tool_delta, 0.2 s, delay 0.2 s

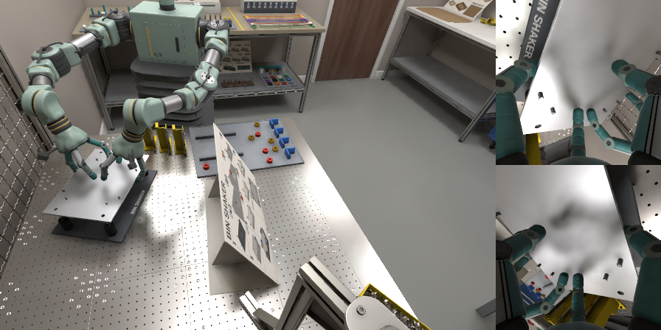R -464 659 644, 42 89 -19, -35 35 87, 94, tips 0 -55 147, 48 28 146, -48 27 146. L -376 656 633, -42 90 -11, -53 -34 -77, 94, tips 0 55 146, 48 -28 146, -47 -27 147. Base. Camera 767, 4 69 72, 100 -6 0

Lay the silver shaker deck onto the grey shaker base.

R500498505499500499496t500500500i496496500m502505501 L502499501502501499485t500500500i494506500m500500499 B500500500
